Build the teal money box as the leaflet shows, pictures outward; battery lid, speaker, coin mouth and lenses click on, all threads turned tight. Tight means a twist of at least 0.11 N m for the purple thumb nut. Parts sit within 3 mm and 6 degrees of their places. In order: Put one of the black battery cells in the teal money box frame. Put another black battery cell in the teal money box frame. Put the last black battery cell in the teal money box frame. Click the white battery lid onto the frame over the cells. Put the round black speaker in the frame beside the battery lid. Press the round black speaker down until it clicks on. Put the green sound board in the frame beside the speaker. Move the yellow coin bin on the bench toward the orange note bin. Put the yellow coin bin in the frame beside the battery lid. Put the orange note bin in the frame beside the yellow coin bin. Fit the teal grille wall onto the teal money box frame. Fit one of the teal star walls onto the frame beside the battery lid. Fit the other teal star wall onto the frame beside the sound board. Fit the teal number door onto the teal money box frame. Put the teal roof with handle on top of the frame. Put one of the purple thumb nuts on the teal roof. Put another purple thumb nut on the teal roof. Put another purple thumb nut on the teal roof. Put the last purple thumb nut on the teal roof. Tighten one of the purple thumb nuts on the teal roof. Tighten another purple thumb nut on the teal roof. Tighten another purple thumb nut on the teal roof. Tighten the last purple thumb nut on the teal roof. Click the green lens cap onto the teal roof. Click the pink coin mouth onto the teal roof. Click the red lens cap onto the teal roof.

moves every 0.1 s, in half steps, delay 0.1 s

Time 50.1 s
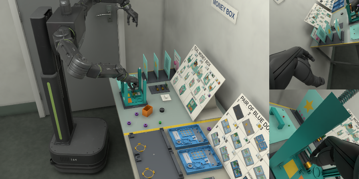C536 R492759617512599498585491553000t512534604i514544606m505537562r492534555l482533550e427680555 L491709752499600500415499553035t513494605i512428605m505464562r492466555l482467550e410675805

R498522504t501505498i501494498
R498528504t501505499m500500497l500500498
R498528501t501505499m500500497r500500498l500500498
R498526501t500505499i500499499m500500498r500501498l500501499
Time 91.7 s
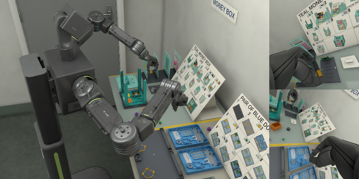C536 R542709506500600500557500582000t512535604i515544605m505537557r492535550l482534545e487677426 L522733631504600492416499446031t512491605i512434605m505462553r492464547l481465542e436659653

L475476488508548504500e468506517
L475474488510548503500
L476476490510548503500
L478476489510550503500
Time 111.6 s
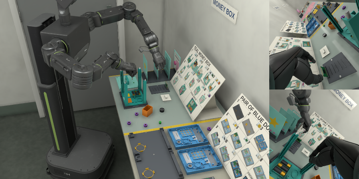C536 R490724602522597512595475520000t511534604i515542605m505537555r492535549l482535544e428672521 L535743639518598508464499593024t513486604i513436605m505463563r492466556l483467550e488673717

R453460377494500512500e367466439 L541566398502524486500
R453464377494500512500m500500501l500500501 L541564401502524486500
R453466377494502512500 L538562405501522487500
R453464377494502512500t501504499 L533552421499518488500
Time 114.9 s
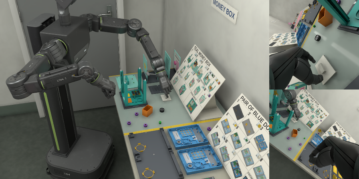C536 R464709531500600500598500520000t511534604i516542605m505537557r492535550l482534546e369677511 L542766612530595505484500599024t513486604i513435605m505463563r492466556l483467550e494688689

hold
L497510502
hold
Lt500497500i500502500
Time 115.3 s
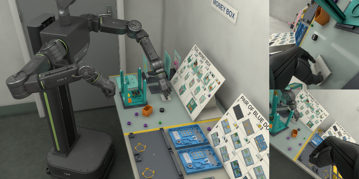C536 R463709531500600500598500520000t511534604i516542605m505537557r492535550l482534546e369677511 L542769612530595505484500599024t513486604i513435605m505463563r492466556l483467550e493690689

Lt500495500i500505500
hold
Lt500495500
Lt500496500i500505500
Lt500496500i500505500
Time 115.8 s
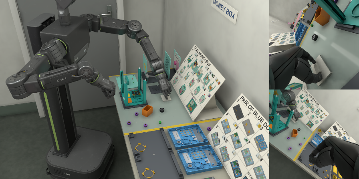C536 R464709531500600500598500520000t511534604i516542605m505537557r492535550l482534546e369677511 L542769612530595505484500599019t512482604i512438605m505463563r492466556l483467550e493690689

Lt501496500
L500502503500498500500t501496500i501506500
Lt501501500i501506500
Li501507500
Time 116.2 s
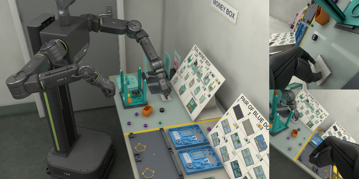C536 R464709531500600500598500520000t511534604i516542605m505537557r492535550l482534546e369677511 L542769612530595505484500599015t512480605i512441606m505463563r492466556l483467550e493690688

Li501508500
Li501508499
Li501510499
Lt501493499i501507498m500500499r500500499
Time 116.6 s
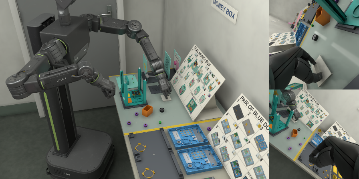C536 R464709531500600500598500520000t511534604i516542605m505537557r492535550l482534546e369677511 L542768611531595505484500599016t512483605i513446606m505463563r492466556l483467550e493690688

Lt501487498i502509497m500500498r500500498l500500498
Lt501483496i502513495m500500497r500500497
hold
Lt501486497m500500497r500500498l501500498
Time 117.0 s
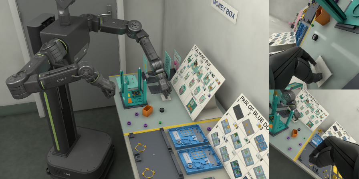C536 R464709531500600500598500520000t511534604i516542605m505537557r492535550l482534546e369677511 L542769612531595505484500599014t512482604i513446606m505463560r492467553l482467548e493690689

Lm500500497r500500498
Lr500500498l501500498
hold
Lm500500497r500500498l500500498
hold
L497492502
L497474502m500500498r500499498l500500498
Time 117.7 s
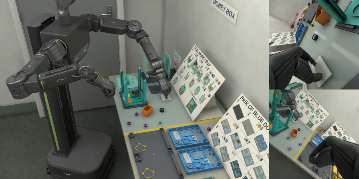C536 R464709531500600500598500520000t511534604i516542605m505537557r492535550l482534546e369677511 L542769612530595505484500599015t512482604i513446606m506463555r492467550l483467545e493690689

L498446501
L498416501t501490498i501509497m500499498l500499499
L489398505t501493499i501506499m500499500r499499499e504436527
L473390507m500500501r499499500
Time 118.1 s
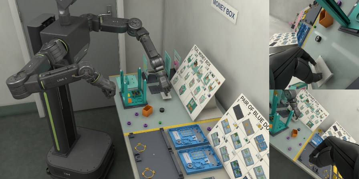C536 R464709531500600500598500520000t511534604i516542605m505537557r492535550l482534546e369677511 L542760612531595505484500599015t512482604i513446606m506462553r492466548l482467544e494683692

L445400509t501491498i501508498
L418420511500498500500t501490498i502510497
L394446516t501489498i502511497r500499500l500499500
L379468516501496502500t501488498i502512497m500500499r500499499
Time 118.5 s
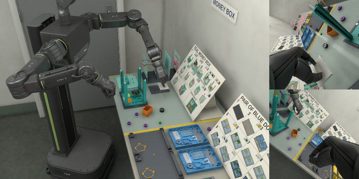C536 R464709531500600500598500520000t511534604i516542605m505537557r492535550l482534546e369676511 L533744613531595505483500599015t513482604i513446606m506463554r491465548l482466544e493673700

L372484516t501487497i502513496l500499499
L371496517501496502500t501486497i502514496e492508535
L375512517m500499499e495518521
L385530517498496501500t501487497
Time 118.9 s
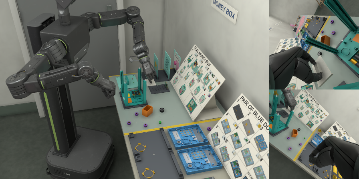C536 R464709531500600500598500520000t511534604i516542605m505537557r492535550l482534546e369677511 L513741615531595506481500598014t513481604i513446606m506463553r491464548l482465543e492674706

L404550513
L431566509
L456574507
L476570504501500502500t501489498i501512497r500499499
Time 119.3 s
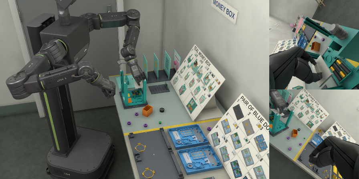C536 R464709531500600500598500520000t511534604i516542605m505537557r492535550l482534546e369677511 L498750617530595506480500598015t513481604i513446606m506462553r491464548l482465543e491683707

L488552504t501492499i500508498
L494530502t501493499i500507498m500501501r500500501l500500501
L497512502m500501502r500501502l500501502
Lm500501503
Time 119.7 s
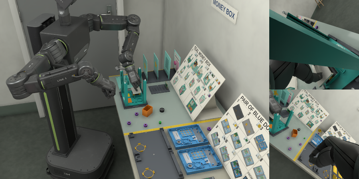C536 R464709531500600500598500520000t511534604i516542605m505537557r492535550l482534546e369677511 L496758617530595507480500598015t513482605i512446606m506462553r492464548l482465543e491688706

hold
hold
L502508506500502500500
L501516509497504500500e498502504
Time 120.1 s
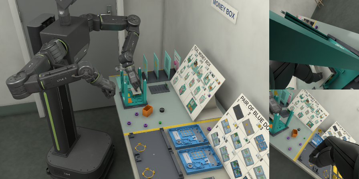C536 R464709531500600500598500520000t511534604i516542605m505537557r492535550l482534546e369677511 L496758617530595507480500598015t513482605i512446606m506463556r492465549l482466545e491688706

L501520509e498504504
L499520506e498508501
L500518503e499512498
L498516501e499512498
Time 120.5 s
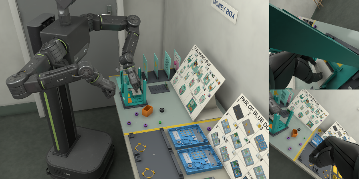C536 R464709531500600500598500520000t511534604i516542605m505537557r492535550l482534546e369677511 L496762618530595505481501598015t513482605i512446606m506463556r492465549l482466545e491689707

L500510503e499508498
L500506503e499506498
Lt500491498i501508498r500500501
Lt500490498i501510497m500500499r499500500
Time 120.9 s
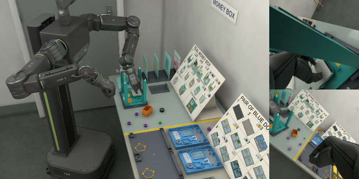C536 R463709531500600500598500520000t511534604i516542605m505537557r492535550l482534546e369676511 L496763618530595505481501598015t513482605i512446606m506463556r492465549l482466545e491690707

Lt501489498i502511497r500500499l501500499
Lt501488498i502512497m500499498l501499499
Lt501487497i502513496r500499498l500499498
Lt501486497m500499498
L500508503t502480494i503519493
L500516503t502477493i504521492
L500522503t502476493
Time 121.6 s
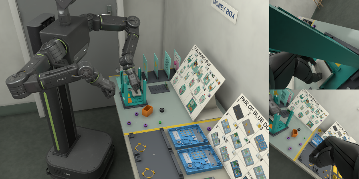C536 R463709531500600500598500520000t511534604i516542605m505537557r492535550l482534546e369676511 L496763618530595505481501598015t512482604i513446606m506462553r491464547l481465543e491690707

L500530503t503477494i504521492
L500532503i503522491
hold
L503500500500500500500
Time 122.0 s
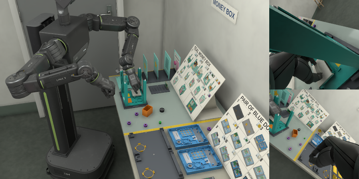C536 R463709532500600500598500520000t511534604i516542605m505537557r492535550l482534546e369676511 L496763618531595504481502598015t513482604i515447605m506462553r491464547l481465543e490691706

L501502502
L500502500
hold
hold
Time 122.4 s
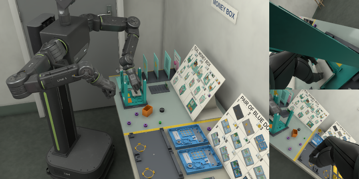C536 R464709531500600500598500520000t511534604i516542605m505537557r492535550l482534546e369677511 L497763618531595504480502598015t515483605i517448605m506462553r491464547l481465543e490691707

L496506501501502502500
L494508502502504503500t500482496i499517494
Lt500494499i499505498
L494508502502502503500t500501500i500499500
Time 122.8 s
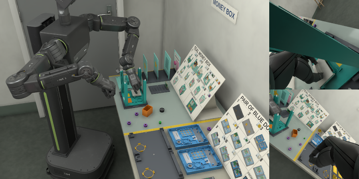C536 R464709531500600500598500520000t511534604i516542605m505537557r492535550l482534546e369676511 L497763618531595504481502598015t514483605i516448605m506462553r491464547l481465543e490691707

Lt501501500i502498500
Lt501502500i502498500
Lt501502500i502497501
Lt500505500i501492501m500500501r500501501l500500501
Lt500504500i499489501m500501505r500500503l500500502
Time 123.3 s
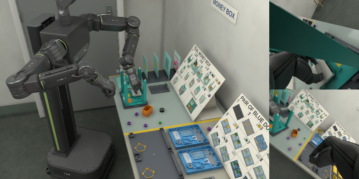C536 R464709531500600500598500520000t511534604i516542605m505537557r492535550l482534546e369677511 L496763617530595505481501598019t514486605i517447605m506462553r491464547l481465543e491690706

Lt499503500i498487501r500502505l500501503
Lt499501500i497486501m499500505r500501503l501502505
L501504502i497486501m499500505r500502504l501501503
L501494502i496487500l500500502
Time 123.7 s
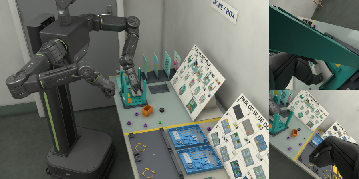C536 R463709531500600500598500520000t511534604i516542605m505537557r492535550l482534546e369676511 L496763618530595505482501598022t513487604i515441605m505463558r491466552l482466547e491690706

L501484502i496490500m500501503r500501503l500500501
L498476501t500495500i499503500r500500502l501501502
L497468502t501489499i502514499m500500499r500499500l501501500
L497454502t500497500i502502500m500500501r500499501l501501501
